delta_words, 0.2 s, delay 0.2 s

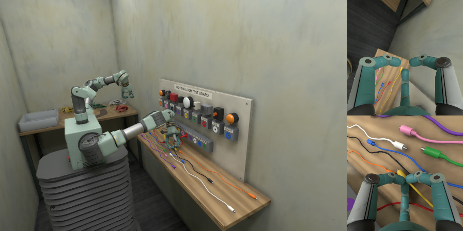R -11 624 1181, 18 81 -56, -24 59 77, 4, tips 0 -10 131, 10 4 133, -9 4 133. L -392 354 1634, 1 81 58, 2 -58 81, 21, tips 0 19 133, 16 -9 133, -16 -9 133. Base. Camera 640, -1 31 95, 100 4 0

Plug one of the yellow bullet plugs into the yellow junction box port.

R left 7 up 24 near 3 tipaway 0 close 4t500505498i490495493m510495493 L left 1 open 1t500500500i500500500m500500500 B500500500
